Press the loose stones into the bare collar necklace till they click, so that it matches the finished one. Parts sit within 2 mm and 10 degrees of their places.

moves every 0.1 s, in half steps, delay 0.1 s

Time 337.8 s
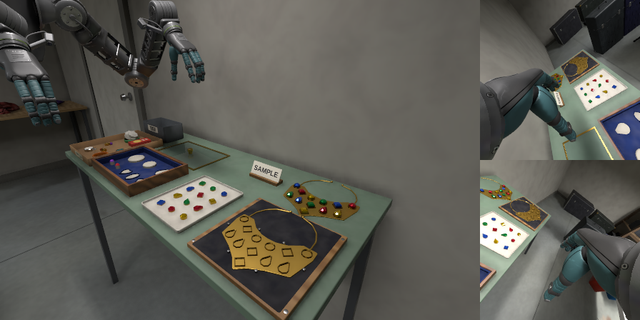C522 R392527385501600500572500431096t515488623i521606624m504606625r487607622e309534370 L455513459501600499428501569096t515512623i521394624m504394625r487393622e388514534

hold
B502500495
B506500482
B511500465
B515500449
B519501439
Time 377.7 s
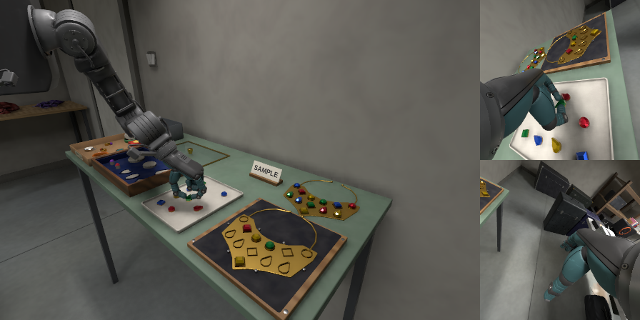C522 R381547350501600500544500410096t515488623i521606624m504606625r487607622e298554364 L465589396499600500401499517005t518468607i518441608m507456568r490459560e398554481

L557496432500534500500e572492465
L557498432499534499500
L557500435499534499500m500500497r500499498
L557502435499534501500
L554502438499532501500
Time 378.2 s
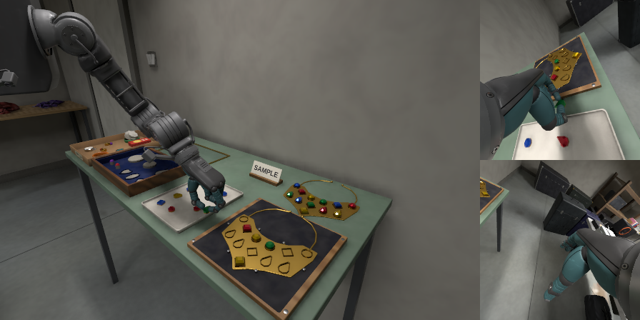C522 R381547350501600500544500410096t515488623i521606624m504606625r487607622e298554364 L480588378500600500412500547005t517468607i518441608m507456565r490458557e417552471

L550502445499528499500m500499499r500499499
L537504458499522499500
L526504469499516501500
L516502482499510501500
L510502490
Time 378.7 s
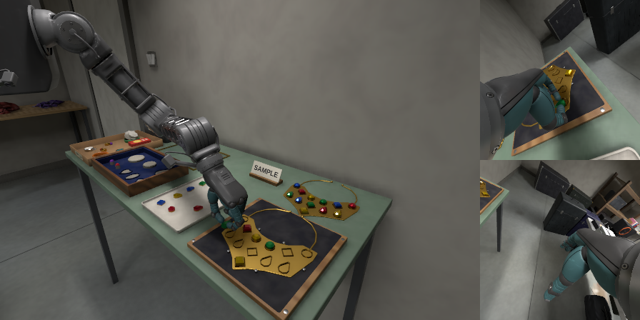C522 R381547350501600500544500410096t515488623i521606624m504606625r487607622e298554364 L492589365500600500425500566005t517468607i518441608m507455563r490457555e429547460

L503502497500502500500
hold
hold
hold
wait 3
L501508499500496500500
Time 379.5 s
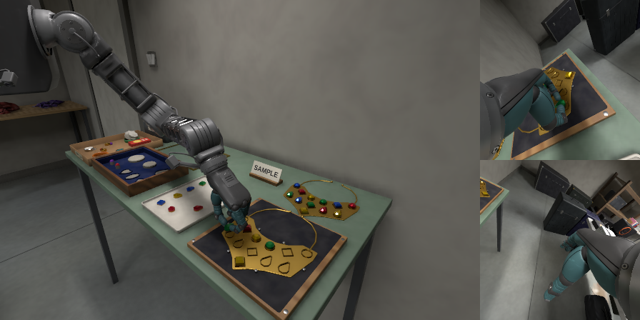C522 R381547350501600500544500410096t515488623i521606624m504606625r487607622e298554364 L493589364500600500427500568005t517468607i518441608m507455563r490457555e430547459

L503514497500492500500
L501514499500492500500
L500512500
L499512501
L499510501
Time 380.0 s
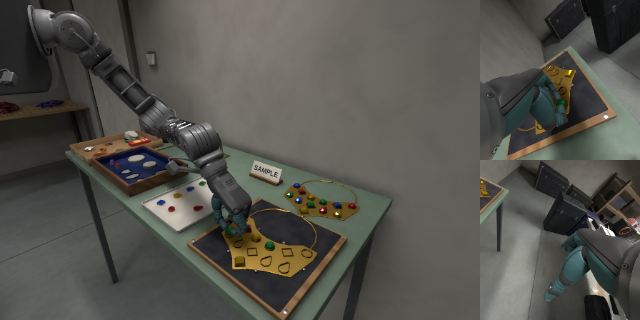C522 R381547350501600500544500410096t515488623i521606624m504606625r487607622e298554364 L493592363500600500424500565005t517468607i518441608m507455563r490457555e429548458

L499506501
hold
hold
L499506501t500497498i501504498
L500504500t500500501i500501500
L500500500t500502500i500498500
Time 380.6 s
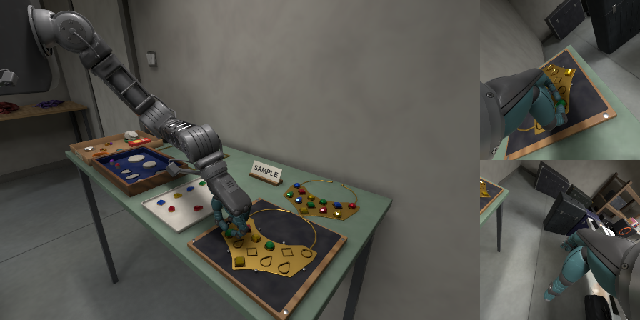C522 R381547350501600500544500410096t515488623i521606624m504606625r487607622e298554364 L493592363500600500424500565005t517468607i518441608m507455563r490457555e429548458

L499494501t500505501i499496500
L499488501t500505500i499495500
L500486500t500502500i499495500m500501504r500502504
Lt500499499m500501506r500503506
Li500498499m499500507r500503507
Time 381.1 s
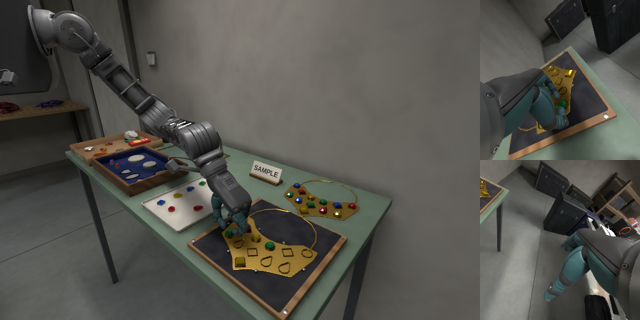C522 R381547350501600500544500410096t515488623i521606624m504606625r487607622e298554364 L493591363500600500424500565012t517473608i518436609m507455563r490457556e429548458

Lm499500506r500501506
Lm500500506r500500505
L500498500t500495500i500505500
L501496504m500500503
L501496507
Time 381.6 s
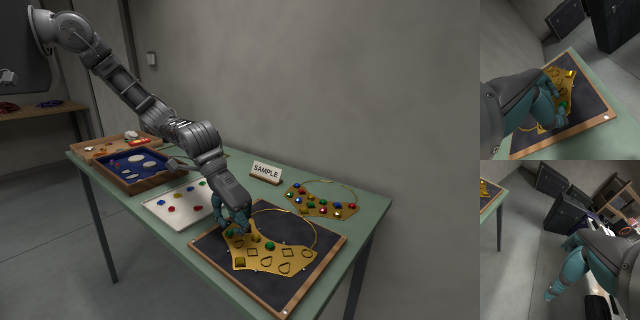C522 R381547350501600500544500410096t515488623i521606624m504606625r487607622e298554364 L493590363500600500424500565010t517471607i517435608m506456573r490460565e429548458

Li500505500
L501500501i500505500
L500502500t500499500i501505500
L500504500t500497500i501505500
L500506500i501505500
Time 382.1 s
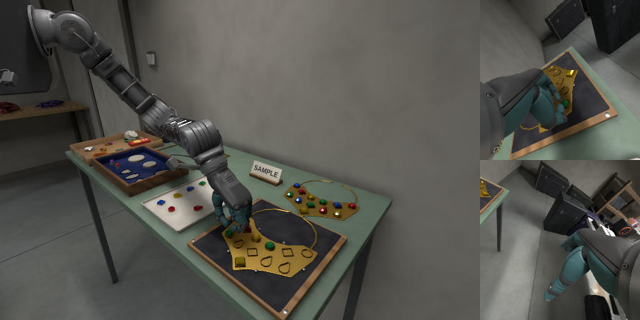C522 R381547350501600500544500410096t515488623i521606624m504606625r487607622e298554364 L493590364500600500424500565001t517466607i518443608m506457574r490460566e429548459

L500508500t500497499i500505499
L496516504t500497499
L491526506t500497500
L487534510t500496500i500500501
L484542513t500497498i500502500m500500499
